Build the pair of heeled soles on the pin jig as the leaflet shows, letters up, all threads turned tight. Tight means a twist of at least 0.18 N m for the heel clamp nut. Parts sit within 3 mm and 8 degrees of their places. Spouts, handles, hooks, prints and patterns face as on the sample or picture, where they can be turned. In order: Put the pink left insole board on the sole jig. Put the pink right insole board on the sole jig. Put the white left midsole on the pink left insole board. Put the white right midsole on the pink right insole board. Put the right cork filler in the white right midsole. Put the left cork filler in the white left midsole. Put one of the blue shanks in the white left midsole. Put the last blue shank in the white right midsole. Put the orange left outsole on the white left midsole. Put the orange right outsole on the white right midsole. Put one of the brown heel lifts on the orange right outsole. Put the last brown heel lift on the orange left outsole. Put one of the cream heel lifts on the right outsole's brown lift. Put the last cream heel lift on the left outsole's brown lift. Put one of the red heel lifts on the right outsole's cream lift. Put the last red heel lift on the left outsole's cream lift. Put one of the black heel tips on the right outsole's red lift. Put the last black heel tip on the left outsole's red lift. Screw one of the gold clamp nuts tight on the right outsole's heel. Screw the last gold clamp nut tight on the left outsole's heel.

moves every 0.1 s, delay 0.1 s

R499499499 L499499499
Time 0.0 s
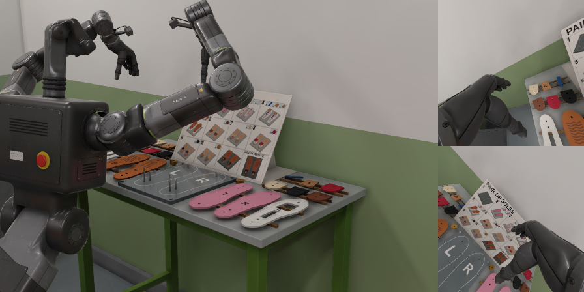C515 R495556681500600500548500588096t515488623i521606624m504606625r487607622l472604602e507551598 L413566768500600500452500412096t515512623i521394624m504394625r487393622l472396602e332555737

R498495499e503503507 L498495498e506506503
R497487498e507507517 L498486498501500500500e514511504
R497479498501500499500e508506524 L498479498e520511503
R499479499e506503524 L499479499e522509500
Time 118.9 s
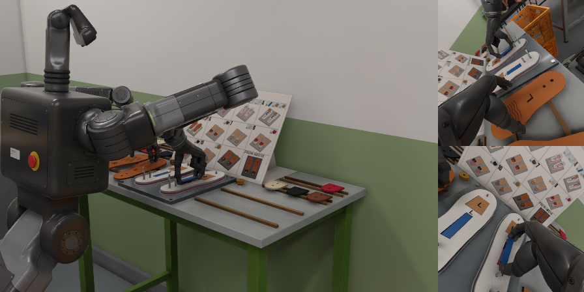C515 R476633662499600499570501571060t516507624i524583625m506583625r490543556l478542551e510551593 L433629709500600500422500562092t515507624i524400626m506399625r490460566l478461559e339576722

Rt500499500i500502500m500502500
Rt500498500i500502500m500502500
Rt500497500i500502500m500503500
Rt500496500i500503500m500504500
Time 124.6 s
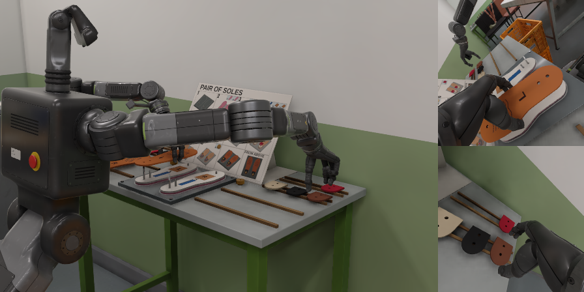C515 R573629633500600500575500567075t515502624i523592625m506592625r490540566l479539559e516563550 L458622687500600500435500576077t515498625i524407626m506406625r490457556l478459551e369574723

hold
hold
hold
hold
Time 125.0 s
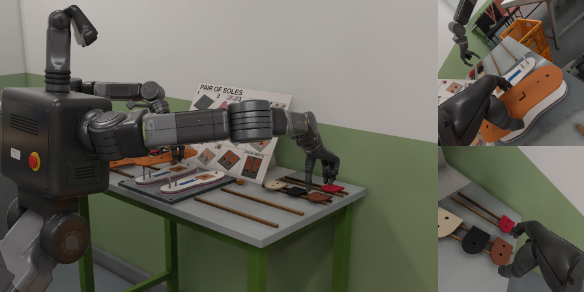C515 R573629633500600500575500567075t515502624i523592625m506592625r490540566l479539559e516563550 L458622687500600500435500576077t515498625i524407626m506406625r490457556l478459551e369574723

R497498501
hold
hold
hold
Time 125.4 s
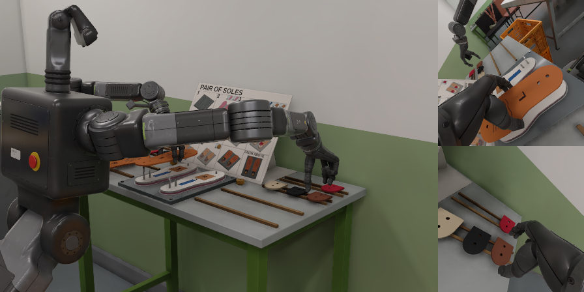C515 R572629633500600500575500567075t515502624i523592625m506592625r490540566l479539559e516563550 L458622688500600500435500576077t515498625i524407626m506406625r490457556l478459551e369574723

L497500500501499499500
L495501500501498498500
L495501501
L497502501
L499503500
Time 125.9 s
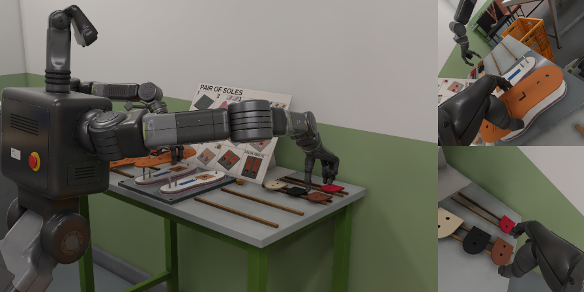C515 R572629633500600500575500567075t515502624i523592625m506592625r490540566l479539559e516563550 L457623688502600501434500575077t515498625i524407626m506406625r490457556l478459551e367574724

L500505499
L499505500
L499505500
hold
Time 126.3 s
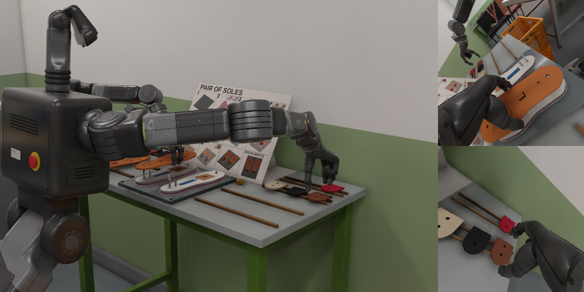C515 R572629633500600500575500567075t515502624i523592625m506592625r490540566l479539559e516563550 L457625688502600501434500575077t515498625i524407626m506406625r490457556l478459551e367576724

hold
hold
L498500500501500499500
L498502500
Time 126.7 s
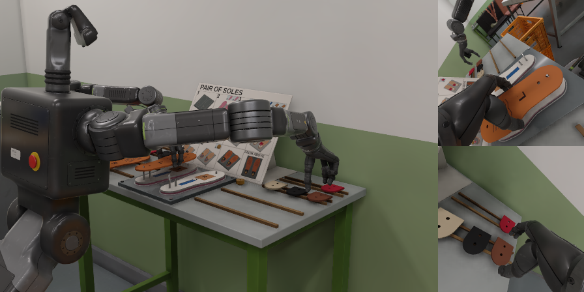C515 R572629633500600500575500567075t515502624i523592625m506592625r490540566l479539559e516563550 L457626688502600501434500575077t515498625i524407626m506406625r490457556l478459551e367576724

L498505500
L499508500
L499511500
L499514500
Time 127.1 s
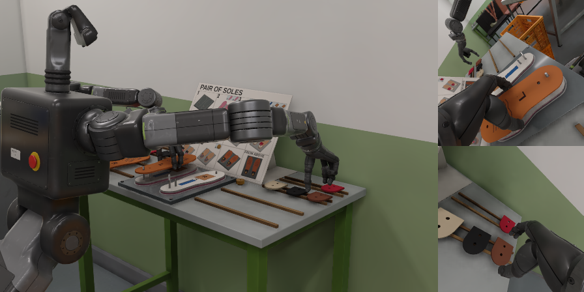C515 R572629633500600500575500567075t515502624i523592625m506592625r490540566l479539559e516563550 L457628688502600502434500575077t515498625i524407626m506406625r490457556l478459551e367577724

L499513500
L498510500
L499504499
hold
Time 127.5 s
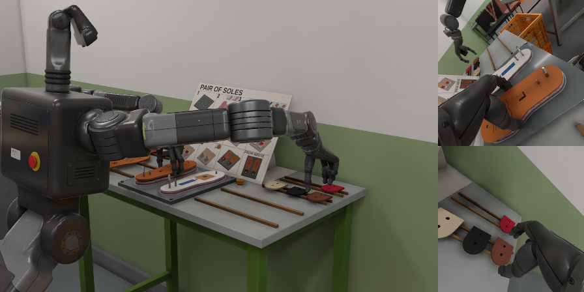C515 R572629633500600500575500567075t515502624i523592625m506592625r490540566l479539559e516563550 L457634688502600502434500575077t515498625i524407626m506406625r490457556l478459551e367580723

L499499500
hold
hold
hold
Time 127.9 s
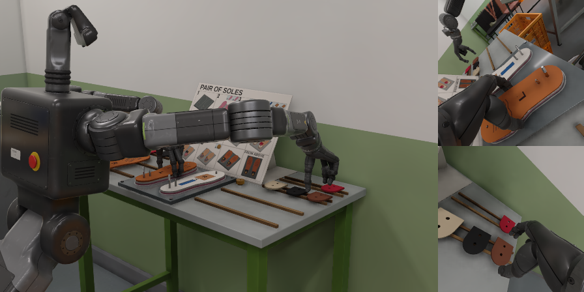C515 R572629633500600500575500567075t515502624i523592625m506592625r490540566l479539559e516563550 L457634688502600502434500575077t515499625i524407627m506406625r490457556l478459551e367580723

Lt499487501i500505501m500509500
Lt500496500i500502500m500503500
Lt500501500i500499500m500499500
Lt500501500
Lt500501500i500498500m500498500
Lt500501500i500498500m500498500
hold
Li500501500
Lt500502500i500500499m500498500r500502504l500500503
Lt500502500i500499500l500501503
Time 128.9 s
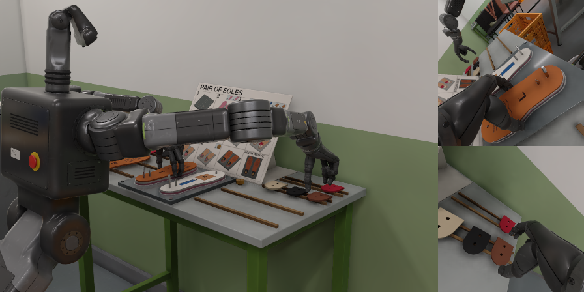C515 R572629633500600500575500567075t515502624i523592625m506592625r490540566l479539559e516563550 L457634688502600502434500575083t515502625i524405626m506403625r490457556l478459552e367580723

L499498500t500502500r500502507l501503504
L499493500t500502500i500498500l500501503e502493500
L498484500t500504500i500497500m500497500r500500504l500500503
L493473504r500500502l500500503
